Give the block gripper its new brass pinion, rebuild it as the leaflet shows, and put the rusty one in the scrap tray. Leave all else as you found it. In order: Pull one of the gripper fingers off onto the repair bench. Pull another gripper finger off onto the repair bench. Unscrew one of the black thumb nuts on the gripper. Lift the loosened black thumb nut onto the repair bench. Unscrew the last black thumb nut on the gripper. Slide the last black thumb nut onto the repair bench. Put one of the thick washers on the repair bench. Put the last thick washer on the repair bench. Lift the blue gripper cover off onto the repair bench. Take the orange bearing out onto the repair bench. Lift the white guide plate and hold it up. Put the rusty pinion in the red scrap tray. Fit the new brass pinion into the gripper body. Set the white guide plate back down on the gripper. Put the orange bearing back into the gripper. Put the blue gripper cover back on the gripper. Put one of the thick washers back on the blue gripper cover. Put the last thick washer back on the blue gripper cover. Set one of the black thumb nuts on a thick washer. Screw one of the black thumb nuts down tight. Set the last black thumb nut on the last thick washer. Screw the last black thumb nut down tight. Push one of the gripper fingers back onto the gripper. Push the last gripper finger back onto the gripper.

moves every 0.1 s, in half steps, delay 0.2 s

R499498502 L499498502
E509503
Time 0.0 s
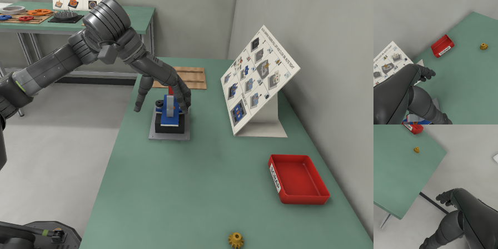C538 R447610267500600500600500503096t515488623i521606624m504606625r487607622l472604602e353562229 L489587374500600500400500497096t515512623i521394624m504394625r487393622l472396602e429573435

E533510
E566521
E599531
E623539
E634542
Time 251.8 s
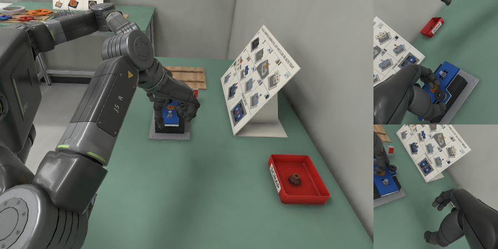C538 R497594372500600500587500550055t515512625i524582625m506582625r490540566l479539559e455578290 L482616429499600494407501536038t515480624i524427625m506426625r490460565l478461559e421572510

L481478593470482506500t501491499i500505500m500505499r500499499l500500499e415520563
L479492609470484506500t500502501i500499501m500499501r500500501l500501500e399526565
L478500616470484506500i500499500r500500501
L479504609473482507500
L483522589473482507500
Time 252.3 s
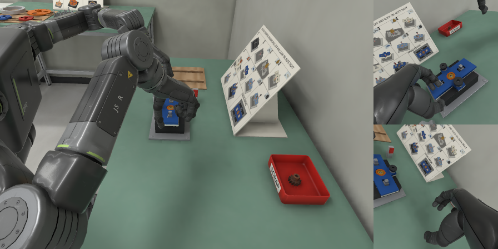C538 R497594372500600500587500550055t515512625i524582625m506582625r490540566l479539559e455578290 L478609448497595469402503521031t515475624i524430625m506430625r490460566l478461559e404576523

L488540566472482505500
L492554537472484505500
L494554517474484505500
L496532502484490504500
L498510498
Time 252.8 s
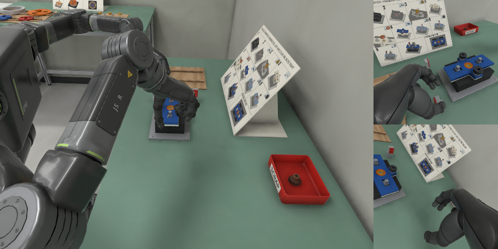C538 R497594372500600500587500550055t515512625i524582625m506582625r490540566l479539559e455578290 L475618465498585447400501505035t515478625i524428625m506428626r490460566l478461559e384583530

hold
L498498498500500500500
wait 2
L500506498500498500500
L500516498500494500500
L500528496500492500500
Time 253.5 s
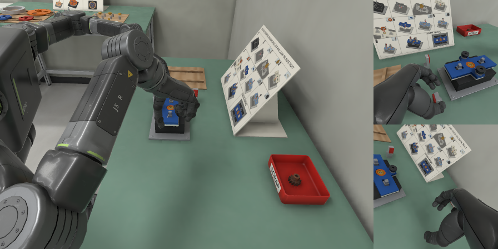C538 R497594372500600500587500550055t515512625i524582625m506582625r490540566l479539559e455578290 L475620465499582442400500502035t515478625i524428625m506428626r490460566l478461559e382585531

L498534498
L498538500
L498540500e500506500
L498540498
L498536498
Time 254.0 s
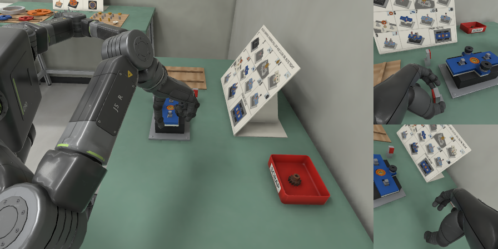C538 R497594372500600500587500550055t515512625i524582625m506582625r490540566l479539559e455578290 L475628465501582442400500498035t515478625i524428625m506428626r490460566l478461559e381587531

L498526500
L498512500
hold
Lt500499500m500501500
Lt500494500i500504500m500506500
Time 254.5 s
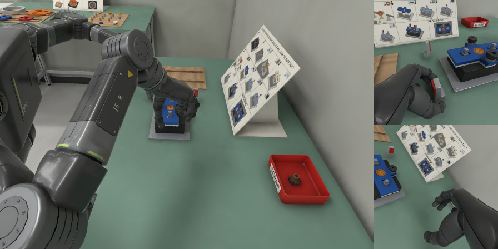C538 R497594372500600500587500550055t515512625i524582625m506582625r490540566l479539559e455578290 L475636465501582442400500498035t515478625i524428625m506428626r490460566l478461559e382589530

hold
Lt500495500i500504500m500506500
Lt500495500i500504500m500506500
Lt500495500i500504500m500506500
Lt500498500i500504500m500506499
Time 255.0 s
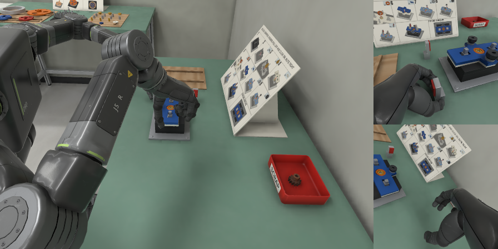C538 R497594372500600500587500550055t515512625i524582625m506582625r490540566l479539559e455578290 L475636465501582442400500498024t515472625i524432625m506435626r490460566l478461559e382589530

Lt500501499i500504500m500501499
Li500505500
Li500505500
Lt500495499i500501500m500503499
Lt501486497i499503498m500506498r500499498l501499498
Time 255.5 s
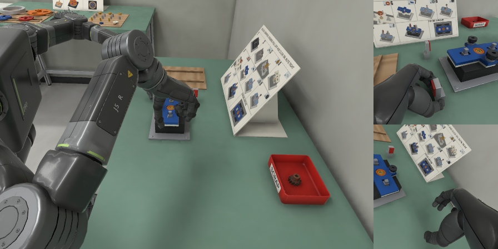C538 R497594372500600500587500550055t515512625i524582625m506582625r490540566l479539559e455578290 L475636465501582442400500498021t515473624i524438626m506437625r490460566l478461559e382589530

Lt502479494i498506497m500509496r500500497
Lt502479494i498509497m499510496l501499497
Lr500500497
Lr500500497l501500498
Lr500500497l500500498
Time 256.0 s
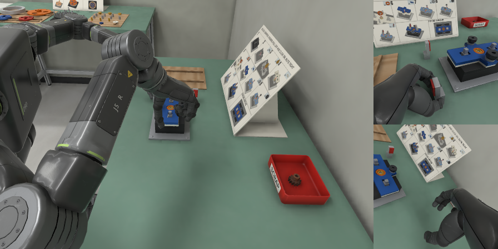C538 R497594372500600500587500550055t515512625i524582625m506582625r490540566l479539559e455578290 L475636465501582442400500498017t515470624i523438625m506438625r490460563l479460557e382589530

Lr500500497l500500498
hold
Lr500499497l500499498
L500498498
hold
Lt501481494r500499498l500499498
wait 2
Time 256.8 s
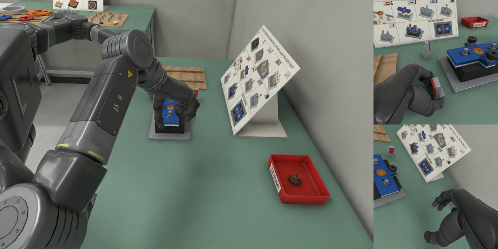C538 R497594372500600500587500550055t515512625i524582625m506582625r490540566l479539559e455578290 L475636465501582442400500498017t515470624i523438625m506438625r490459558l479459552e382589530

L498490498r499498499
L498480498
L500462498
L499444494
L504424483
L510412469500502500500
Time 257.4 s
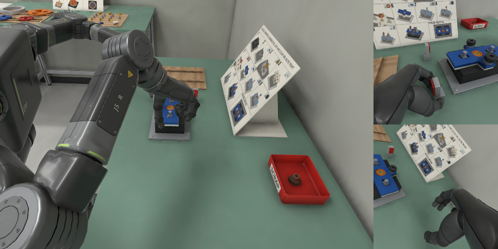C538 R497594372500600500587500550055t515512625i524582625m506582625r490540566l479539559e455578290 L475632465501582442400500498017t515470624i523438625m506438625r490457556l478458551e382588530

L518420445e551474488
L526436428
L530456412
L533472405
L535486403500502498500
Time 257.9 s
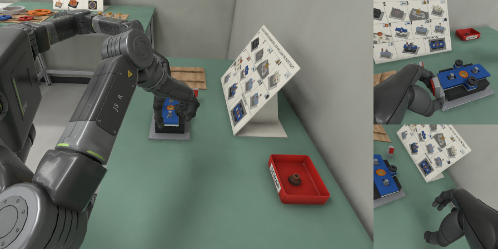C538 R497594372500600500587500550055t515512625i524582625m506582625r490540566l479539559e455578290 L479614454500582442400500499017t515470624i523438625m506438625r490457556l478458551e391583528

L535496403e587494451
L535500403
L533502405
L525510422500500500500
L517516444
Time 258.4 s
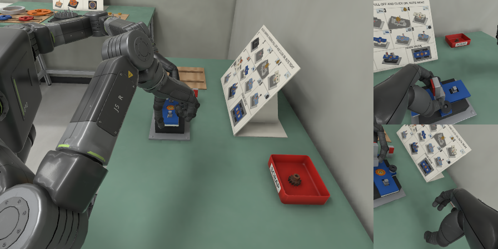C538 R497595372500600500587500550055t515512625i524582625m506582625r490540566l479539559e455578291 L488611430500582443400500500017t515470624i523438625m506438625r490457556l478458551e412582518

L509510473
L501502492
hold
hold
hold
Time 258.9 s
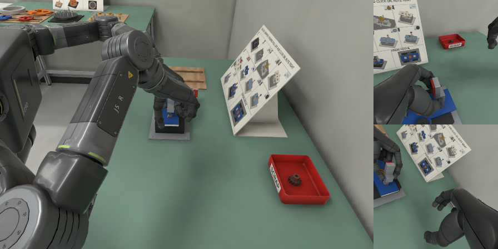C538 R497594372500600500587500550055t515512625i524582625m506582625r490540566l479539559e455578290 L493614417500582443400500500017t515470624i523438625m506438625r490457556l478458551e422583509

hold
L498498502
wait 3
L495496505502498496500t502474490i498514495m500514493
L493496505501496494500t502472489i498515494m500515493
L493500505502496496500t502471488i498515494m499516492
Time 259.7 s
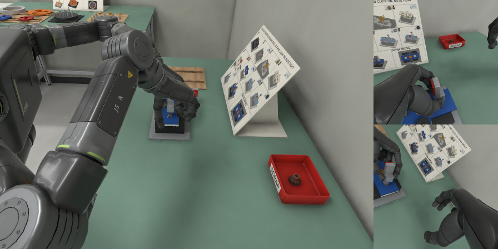C538 R497594372500600500587500550055t515512625i524582625m506582625r490540566l479539559e455578290 L493614418500582443400500500017t515470624i523438625m506438625r490457556l478458551e422583510

L494502501m499516493
L498510500
L498516500
L498520500
L498518500
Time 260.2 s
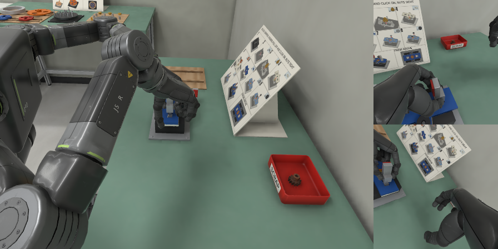C538 R497594372500600500587500550055t515512625i524582625m506582625r490540566l479539559e455578290 L492615418503582443400502498016t514470624i523439625m507439625r490457556l478458551e421584510

L498518500e498506500
L498518502e498504500
L496522502
L496526502
L498526502
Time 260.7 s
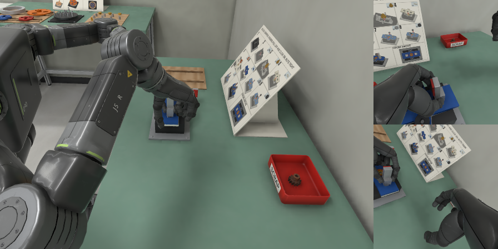C538 R497594372500600500587500550055t515512625i524582625m506582625r490540566l479539559e455578290 L492619418504582443400503498016t515470624i523439625m507439625r490457556l478458551e421586510

Lt503470488
L498524500
L498522500
L498514500
L498506500
L498498500
L496494500
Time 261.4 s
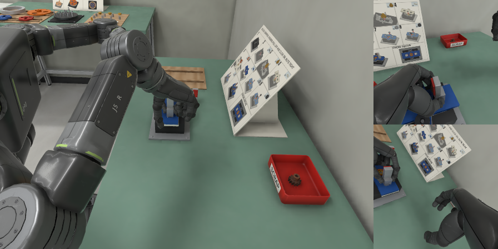C538 R497594372500600500587500550055t515512625i524582625m506582625r490540566l479539559e455578290 L492619418504582443400504498016t516469624i524439625m507439625r490457556l478458551e420587511

L496490500
L496486500
hold
L498488500
hold
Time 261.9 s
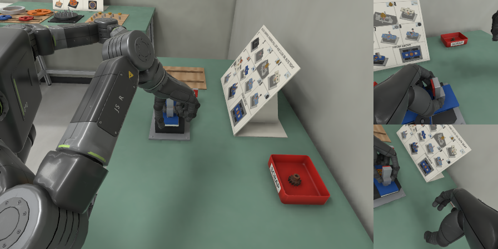C538 R497595372500600500587500550055t515512625i524582625m506582625r490540566l479539559e455578290 L492619418503583444400502498016t515470624i523439625m507438625r490457556l478458551e421586510

Lt505470488
hold
Lt502484496i499507498m499508497
Lt500499500i500500501m500501500
Lt500501500i500499500m500499500
Lt501501500i500498500m500498500
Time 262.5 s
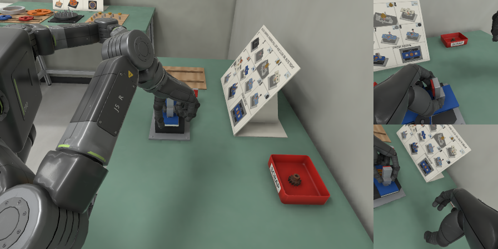C538 R497594372500600500587500550055t515512625i524582625m506582625r490540566l479539559e455578290 L492618418503582444400502498017t514470624i523439625m507438626r490457556l478458551e421586510

Lt501501499i500498499m500498499
Lt501502499i500497499m500498499
L498502502500500500500t501507500i500492500m500492500r500502504l500501503
Lt500506500m500492500r500501504
Lr500502507l501502506
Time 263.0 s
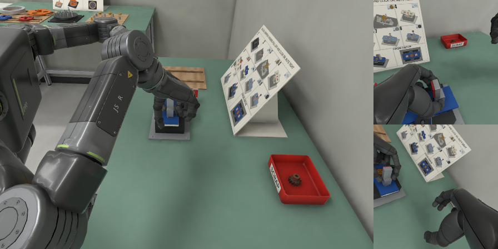C538 R497594372500600500587500550055t515512625i524582625m506582625r490540566l479539559e455578290 L492617418503582443400503498024t515473624i523435625m507435625r490457556l478458551e421585510

Lt500501500r500500504
L496486500m499500500r500500503l500500503
L496460500r500500502l500500502
L498428502r500500502l500500502e504458500
L501406506e504446498
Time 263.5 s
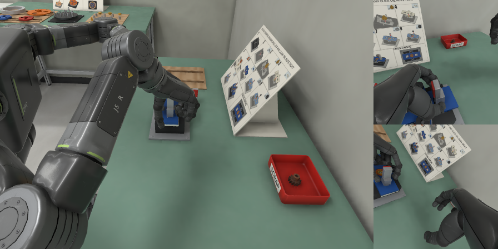C538 R497594372500600500587500550055t515512625i524582625m506582625r490540566l479539559e455578290 L492616418504582443400503498036t515478624i523428625m507428625r490459563l478460557e421585510

L511408525r500500502
L525426553r500501501l501500501
L536456580500502502500r500501501
L544478595
L546492599
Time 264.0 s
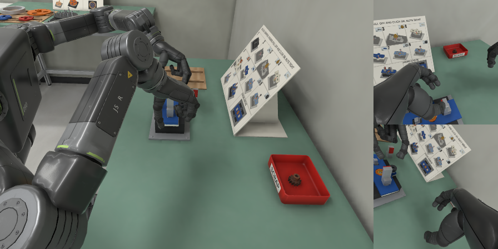C538 R497594372500600501587500550055t515512625i524582625m506582625r490540566l479539559e455578290 L496596425503582443400503498035t515478624i523428625m506428625r490459566l479461559e420575511

L548500599
L548500597498500500500
L548498599e496506502
L543514591500500500500
L536540578
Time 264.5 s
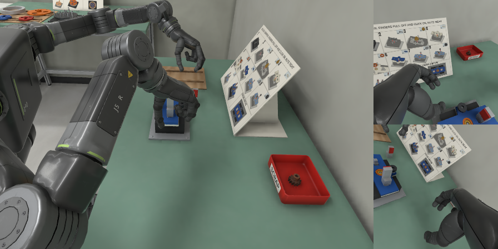C538 R497594372500600500587500550055t515512625i524582625m506582625r490540566l479539559e455578290 L508595450502582443400501499035t515478624i523428625m506428625r490460566l479461560e416577515

L525572553500500502500
L513592527
L503596508
L498582500
L498552500e498520500
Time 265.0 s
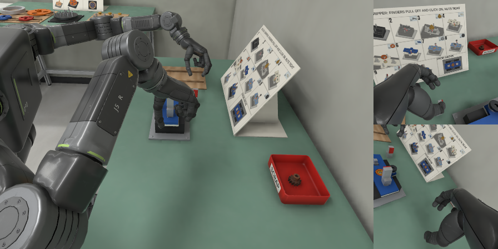C538 R497594372500600500587500550055t515512625i524582625m506582625r490540566l479539559e455578290 L516610465501582443400500499035t515478624i523428625m506428625r490460566l479461560e417584514

L498522498
L498504500500500500500
hold
hold
hold
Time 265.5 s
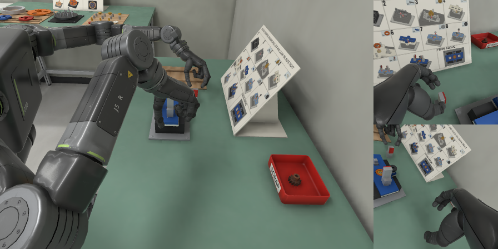C538 R497594372500600500587500550055t515512625i524582625m506582625r490540566l479539559e455578290 L516620465501582443400500499035t515478624i523428625m506428625r490460566l479461560e416589515

hold
L498498498
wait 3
L496508498
L496522498
L496534500
L498538500
L498538500
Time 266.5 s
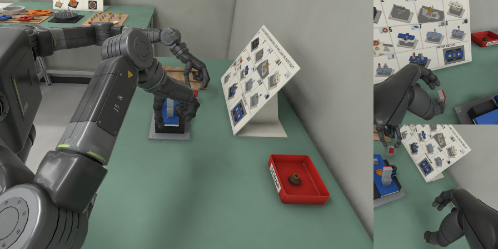C538 R497594372500600500587500550055t515512625i524582625m506582625r490540566l479539559e455578290 L515623464501582443400500499035t515478624i523428625m506428625r490460566l479461560e415591514

L498540500
L498538500
L498534498
L498520500
hold
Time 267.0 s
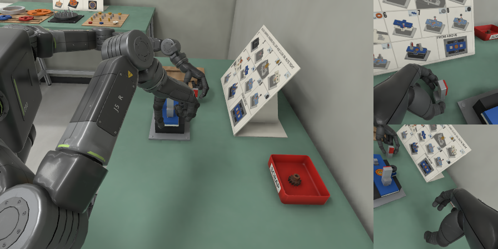C538 R497594372500600500587500550055t515512625i524582625m506582625r490540566l479539559e455578290 L515634464501582443400500499035t515478624i523428625m506428625r490460566l479461560e415596514

hold
Lt500498500i501502500m500503500
Lt500496500i501505500m500505500
Lm500505500
Lt500496500i500505500m500505500
Lt500497500i500505500m500505500
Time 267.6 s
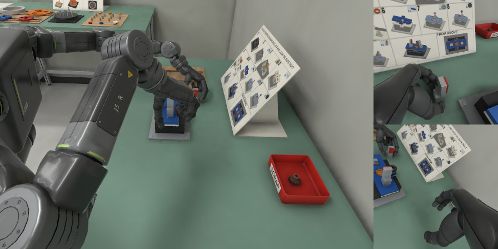C538 R497594372500600500587500550055t515512625i524582625m506582625r490540566l479539559e455578290 L515636464501582443400500499032t515477624i524430625m506431625r490460566l479461560e415597513

Lt500497500i500505500m500505500
Lt500497500i500505500m500505500
Lt500496500i500505500m500506500
Lt500498500i499502500m500502499
Lt501490497i499504498m500504497r500500498l500500498
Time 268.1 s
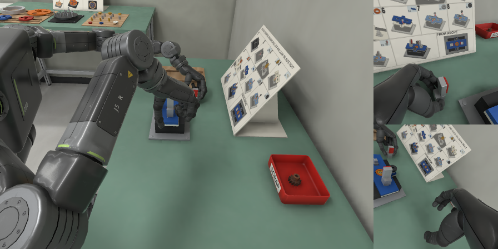C538 R497594372500600500587500550055t515512625i524582625m506582625r490540566l479539559e455578290 L515636465501582443400500499020t515473624i524438626m506438626r490460566l479461560e415597513

Lt502482495i498507497m500507496r500500497
Lt502480494i498509497m500509496l501500497
Lt502480494i498510497m499510496r500500497
Lm499510496r500500497l501500498
Ll500500498
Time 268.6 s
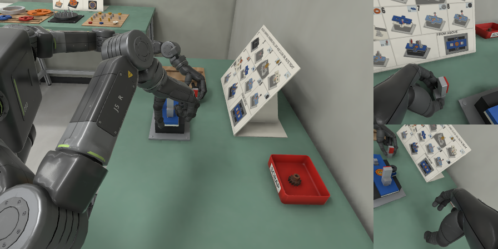C538 R497594372500600500587500550055t515512625i524582625m506582625r490540566l479539559e455578290 L515636465501582443400500499017t515471624i523439625m507439625r490460563l479461558e415597513

Lt501481494r500500497l500500498
hold
Lr500499497l500499498
L498494498
L498486498
L498468500r500499498l500499498
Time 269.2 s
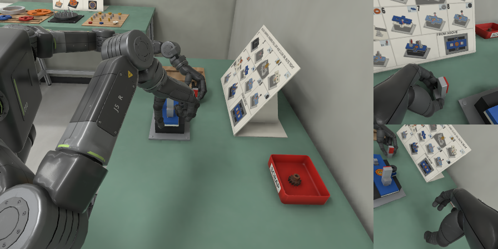C538 R497594372500600500587500550055t515512625i524582625m506582625r490540566l479539559e455578290 L515636464501582443400500499017t515471624i523439625m506439625r490460559l479460554e415597513

L498446500e504470503
L491422493
L479404480r499499499l500499499
L463408464
L445426444
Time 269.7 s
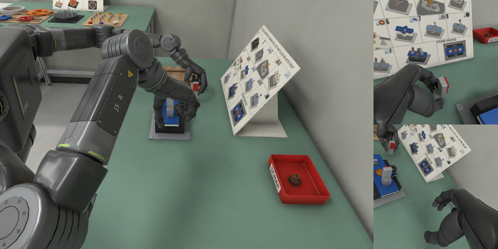C538 R497594372500600500587500550055t515512625i524582625m506582625r490540566l479539559e455578290 L515626464501582443400500499017t515471624i523439625m506439625r490458556l478459551e415592515

L429454430500502502500
L422480423e478480517
L427502426500502500500
L440514441500502500500
L461516462
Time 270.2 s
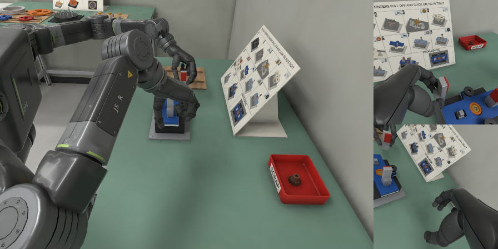C538 R497594372500600500587500550055t515512625i524582625m506582625r490540566l479539559e455578290 L503611452500582443400500499017t515471624i523439625m506439625r489458556l478458551e410584519

L482508482
hold
hold
hold
L498498502496504498500t502472489i498513495m500513494r500499500
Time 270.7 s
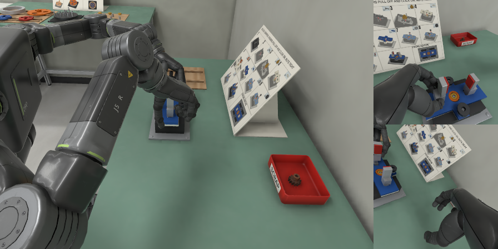C538 R497594372500600500587500550055t515512625i524582625m506582625r490540566l479539559e455578290 L492614441500582443400500500017t515471624i523439625m506439625r489458556l478458551e408585520

L498498504494504499500t503470488i498514495
L498500504496502498500t503470488i498515495m499515494
L498502500i498515494
L498508498
L498516500
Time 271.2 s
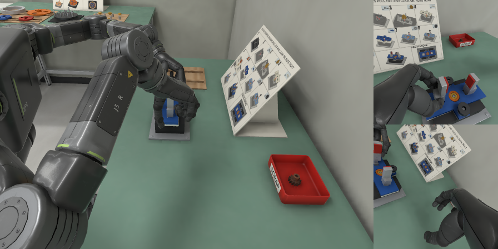C538 R497594372500600500587500550055t515512625i524582625m506582625r490540566l479539559e455578290 L492614441499581441400501502016t515470624i523439626m506439626r490457556l478458551e408586520

L498520500
L498520500
L498520500
L498518500
L498524502
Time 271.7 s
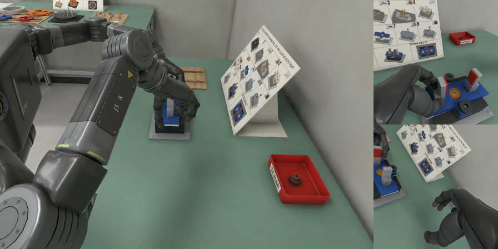C538 R497594372500600500587500550055t515512625i524582625m506582625r490540566l479539559e455578290 L493618441499580441400501502016t515471624i523440625m506440626r490457556l478458551e407588520

L498528500
L498528500
L498526500
hold
hold
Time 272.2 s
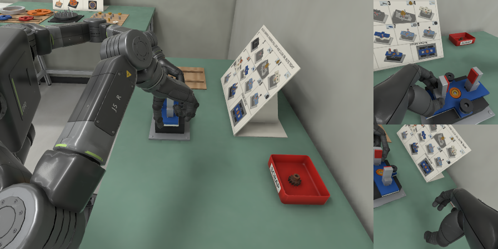C538 R496594372500600500587500550055t515512625i524582625m506582625r490540566l479539559e455578290 L493619441501580440400503502016t517471624i523440625m506440625r490457556l478458551e407589520

L498514500
L498506500
L498500500
L498494500500500502500
L498490500
L498488500t503470488i498516494m499515492
